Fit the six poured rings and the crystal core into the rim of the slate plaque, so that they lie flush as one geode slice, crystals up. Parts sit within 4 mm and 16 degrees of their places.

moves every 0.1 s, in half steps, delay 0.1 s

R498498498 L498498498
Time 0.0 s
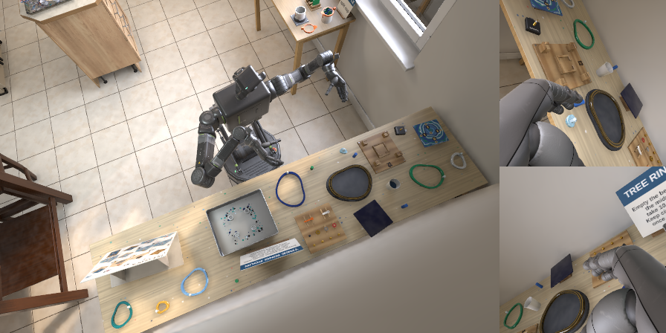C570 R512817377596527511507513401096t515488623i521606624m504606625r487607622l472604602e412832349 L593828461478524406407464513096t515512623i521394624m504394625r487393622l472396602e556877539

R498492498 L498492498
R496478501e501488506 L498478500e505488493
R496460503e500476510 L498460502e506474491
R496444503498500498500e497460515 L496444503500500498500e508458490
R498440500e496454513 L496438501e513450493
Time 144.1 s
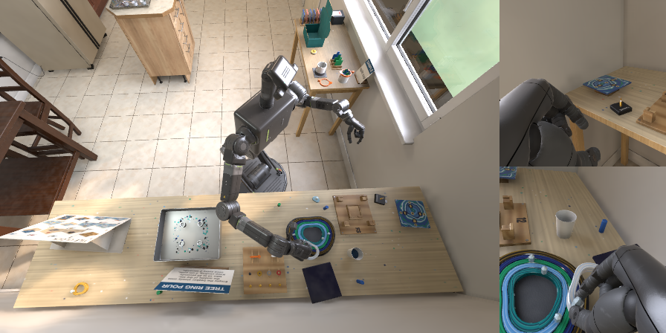C566 R562754263526590534585495448000t515537624i516558625m506545563r490543556l478542550e469740300 L649744400502572431418541540013t515473625i515433626m507457574r490459566l479461559e585760495

R527506537503458505500
R528506539502458503500
R528506539502460503500
R525510538503462505500
R523528535503466505500
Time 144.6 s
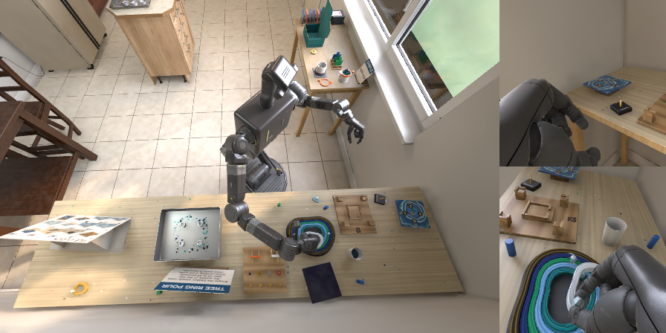C566 R568756274508590543599499483000t515537624i516558625m506545563r490543556l478542550e483738298 L650744400502572431418540540013t515473625i515433626m507457574r490459566l479461559e585760495

R518548529502470503500
R511550519501482502500
R504538507
R500518500
R497508499500500500500
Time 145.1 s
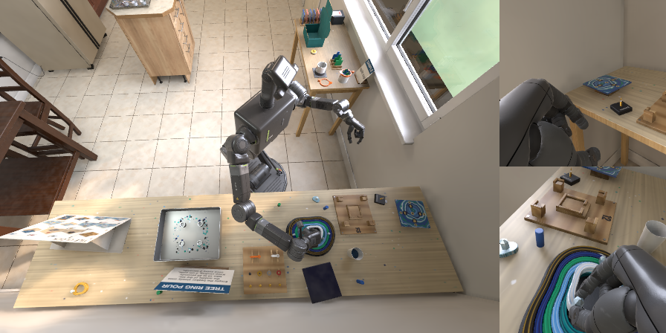C566 R571765279499590544600502500000t515537624i516558625m506545563r490543556l478542550e488740299 L650744400502572431418540540013t515473625i515433626m507457574r490459566l479461559e585760495

hold
R500498500
hold
R500502500
R498514501500502500500
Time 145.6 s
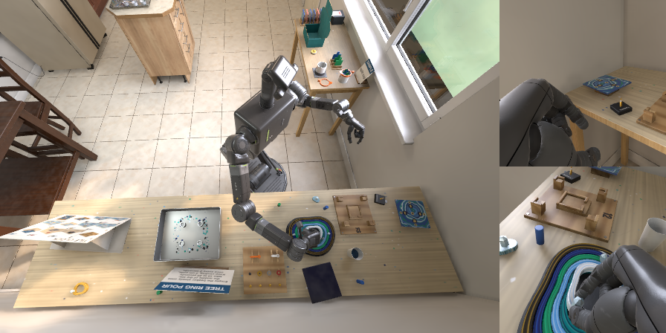C566 R571766279499590545600502500000t515537624i516558625m506545563r490543556l478542550e488740299 L650744400502572431418540540013t515473625i515433626m507457574r490459566l479461559e585760495

R497522502
R497522502
R498520501
R502520499
R503520498
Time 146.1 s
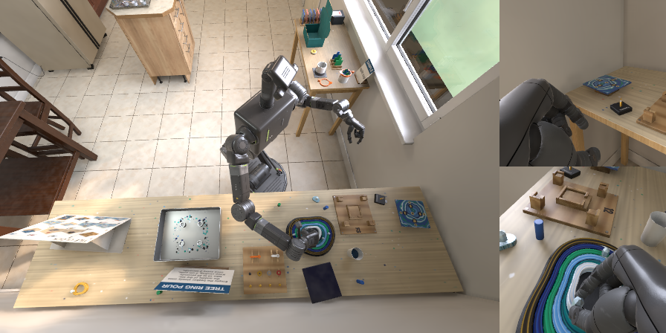C566 R571770279499589545600502499000t515537624i516558625m506545563r490543556l478542550e487742301 L650744400502572431418540540013t515473625i515433626m507457574r490459566l479461559e585760495

R503518498
R503518498500500496500
R503516498497500490500
R502518499495500484500
R498518501496500481500
